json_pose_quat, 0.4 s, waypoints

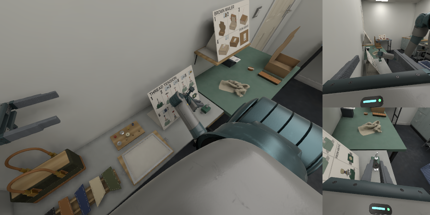R 380 -617 127, -17 -79 -59, -98 20 0, 22. L 539 66 491, -15 -99 -7, -98 14 12, 128. Camera 113 -47 831, 47 -38 -80, -63 -78 0
{"right": {"position": [0.380, -0.617, 0.127], "rotation": [0.351, 0.562, -0.692, 0.286], "gripper": 0.022}, "left": {"position": [0.539, 0.066, 0.491], "rotation": [0.542, 0.509, -0.526, 0.414], "gripper": 0.128}}

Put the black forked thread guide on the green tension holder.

{"right": {"position": [0.366, -0.677, 0.135], "rotation": [0.351, 0.563, -0.692, 0.285], "gripper": 0.000}, "left": {"position": [0.539, 0.065, 0.491], "rotation": [0.541, 0.508, -0.526, 0.415]}}
